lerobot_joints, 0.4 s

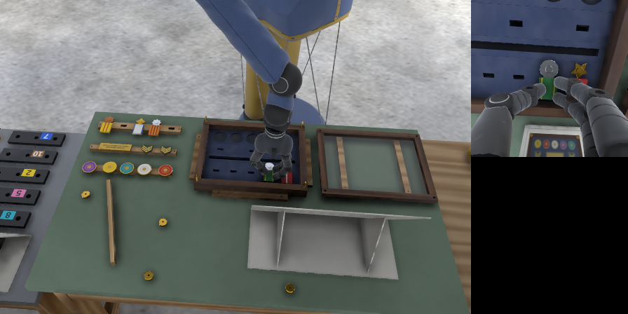R joints -28 121 3 106 -55 19 71, 617 -665 52, 0 1 -100, 64 77 0, 12, tips 0 -18 177, 15 17 179, -15 17 178. Torso joints 631. Base. Camera 1185 -1227 1094, -50 38 -78, 59 81 1
{"j1.pos": -28.0, "j2.pos": 121.4, "j3.pos": 2.9, "j4.pos": 105.8, "j5.pos": -55.2, "j6.pos": 18.9, "j7.pos": 70.6, "grip.pos": 8, "thumb_x.pos": 0.0, "thumb_y.pos": -17.7, "thumb_z.pos": 176.9, "index_x.pos": 15.2, "index_y.pos": 16.7, "index_z.pos": 178.6, "middle_x.pos": -15.2, "middle_y.pos": 16.9, "middle_z.pos": 178.2, "t1.pos": 630.9, "forward.pos": 0.0, "left.pos": 0.0, "turn_left.pos": 0.0}

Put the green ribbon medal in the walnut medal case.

{"j1.pos": -28.7, "j2.pos": 121.1, "j3.pos": 2.9, "j4.pos": 105.7, "j5.pos": -54.8, "j6.pos": 18.5, "j7.pos": 70.5, "grip.pos": 0, "thumb_x.pos": 0.0, "thumb_y.pos": 6.2, "thumb_z.pos": 164.9, "index_x.pos": 15.2, "index_y.pos": -2.2, "index_z.pos": 169.7, "middle_x.pos": -15.2, "middle_y.pos": -2.0, "middle_z.pos": 170.2, "t1.pos": 630.9, "forward.pos": -0.1, "left.pos": 0.0, "turn_left.pos": 0.0}
